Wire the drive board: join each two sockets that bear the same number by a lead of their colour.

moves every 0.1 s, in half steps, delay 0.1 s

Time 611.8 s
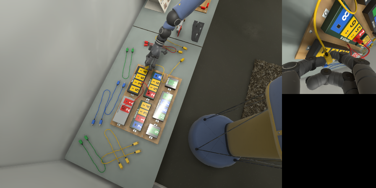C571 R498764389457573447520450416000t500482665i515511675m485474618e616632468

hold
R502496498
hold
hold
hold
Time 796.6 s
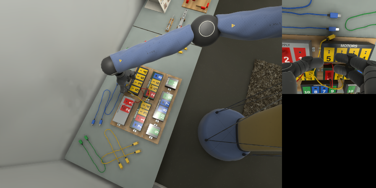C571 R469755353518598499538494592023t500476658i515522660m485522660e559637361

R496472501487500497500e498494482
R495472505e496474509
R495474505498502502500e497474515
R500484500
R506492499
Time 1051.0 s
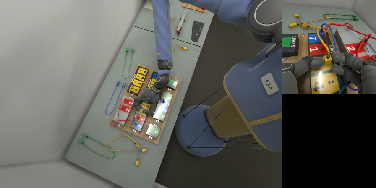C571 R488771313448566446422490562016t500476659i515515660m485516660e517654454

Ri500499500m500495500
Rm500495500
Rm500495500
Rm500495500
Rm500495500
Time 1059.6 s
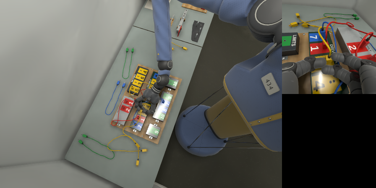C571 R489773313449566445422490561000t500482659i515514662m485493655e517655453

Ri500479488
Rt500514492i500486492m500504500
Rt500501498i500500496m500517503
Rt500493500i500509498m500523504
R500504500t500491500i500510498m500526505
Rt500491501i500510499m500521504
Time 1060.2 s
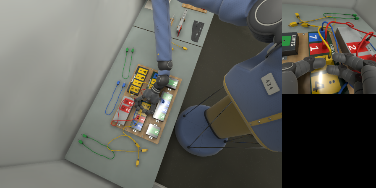C571 R488773313449566445422490561011t500480658i515518660m485508656e517655453

Rt500496500i500505500m500519504
Ri500501500m500516504
Rt500501500m500513504
Rm500510504
hold
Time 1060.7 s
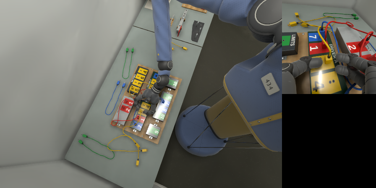C571 R488773313448566446422490562029t500474658i515524660m485527658e517655453

Rm500506504
Rm500504504
hold
Rm500503504
R502500500m500502504
R508488511
R515470523m500501504
R517436523m500498500
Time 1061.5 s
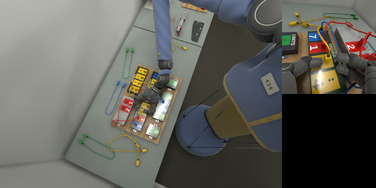C571 R489772315448566446422489562030t500474658i515524660m485529663e517654454

R513404514m500495497
R507384505
R504384501e531428541
R502392500e530432537
R502412498e526446529
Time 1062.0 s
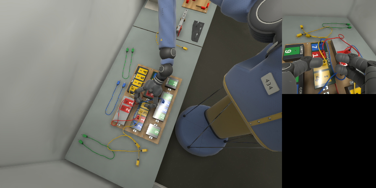C571 R491746318448566446422490562028t500474658i515524660m485525660e525640464

R502446498
R502478498
hold
hold
R498500468503488505500t500502500i500498500m500497500
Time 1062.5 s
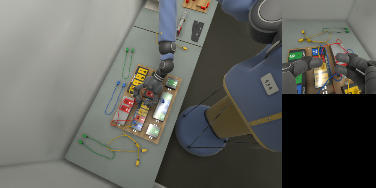C571 R491737318448566446422490562028t500474658i515524660m485525660e528633468

R495502436506476511500t500501499i500499500m500498499
R491504416512462518500t500502500i500498500m500497500
R492504420517454523500t500502499m500498499
R493502428520448527500t500501500m500499500
R495500434520446529500t500502499i500498499m500498499
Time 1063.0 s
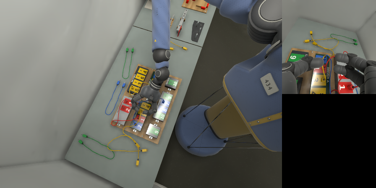C571 R489739301456565438410473535023t500477658i515522660m485522660e518639460

R496500440520448529500t500499501i500500501m500500501e458498466
R496502442520450529500t500500501
R495500444520450529500i500500501m500501501
R495500446520448529500
R494500448520448529500
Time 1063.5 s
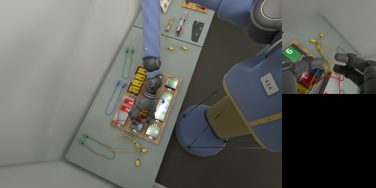C571 R488740286469566432416447486023t500477659i515522660m485522660e507640449

R495500448520448529500e454490454
R496500450518450529500e453486450
R496498452518448529500e453480448
R494498452520448529500
R496498452520448529500
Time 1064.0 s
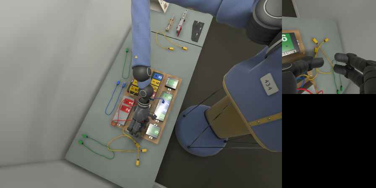C571 R486740273484571431449434444022t500477659i515522660m485522660e495638436

R496500452520448529500
R497498454520448527500
R497498454520448527500e450470424
R496498452520448527500e448464415
R496500452520448527500
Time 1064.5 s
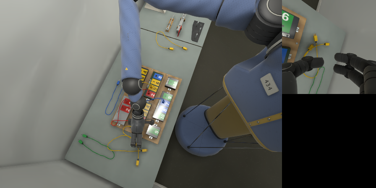C571 R485741261495579439499439421022t500477659i515522660m485522660e482633418

R497500454522448526500
R499500453522446526500
R498502451521446524500
R498504449523446524500e460456382
R498508449525446521500e463454371
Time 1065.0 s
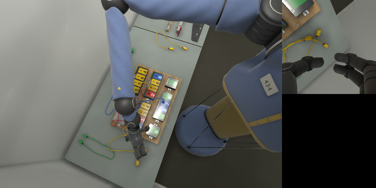C571 R484743250503588453550458425022t500477659i515522660m485522660e471625393

R498512449525448521500e471458367
R497518447525446521500e476462364
R498524449526448519500
R500534451530448516500
R498544451530448516500
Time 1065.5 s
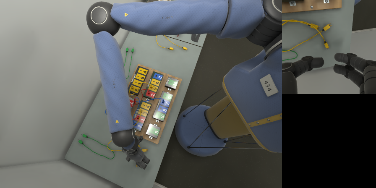C571 R483748237504597474587484452022t500477659i515522660m485522660e465614358

R499562457531448514500
R501570467529458510500e517514354
R502570479524472507500
R502562491515486503500
R502546498506498501500
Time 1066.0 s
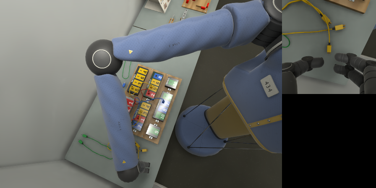C571 R482765229500600498599500486022t500477659i515522660m485522660e468615321

R502522500
hold
hold
hold
hold
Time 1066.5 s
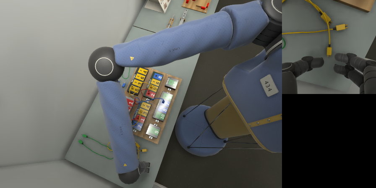C571 R482770229500600500599500485022t500477659i515522660m485522660e469619317

R505526503
R506552507e504536491
R508562509502500500500
R506552507
R505542503e504542501
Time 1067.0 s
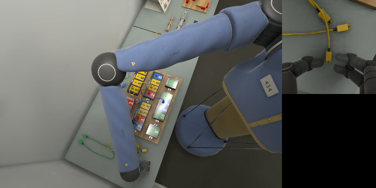C571 R483780231501600501599500485022t500477659i515522660m485522660e470625315

R505530503e504544507
R504520501e502540512
R502514500e502536512
R502510500
R502502500
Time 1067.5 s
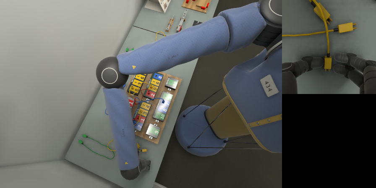C571 R483787231500600500599500485022t500477659i515521660m485522660e470634317

hold
hold
Rt500505500i500495500m500495500
hold
hold
Rt500503500i500495500m500495500
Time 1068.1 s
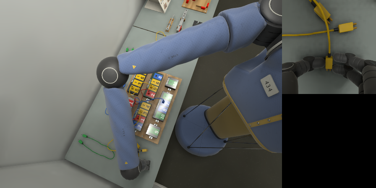C571 R483787231500600500599500485015t500481658i515518660m485518660e470635317

Rt500498500i500500501m500500501
Rt500500499i500499499m500499499
Rt500502498i500499499m500498499
Rt500504498i500498499
Rm500498499
Rt500504499i500497499m500497499
hold
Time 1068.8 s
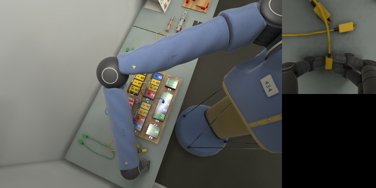C571 R483787231500600500599500485013t500481657i515516659m485517659e471635317

hold
R502492500
R504482501500498502500i500496499
R507468503500494502500m500496499
R511456506500486500500
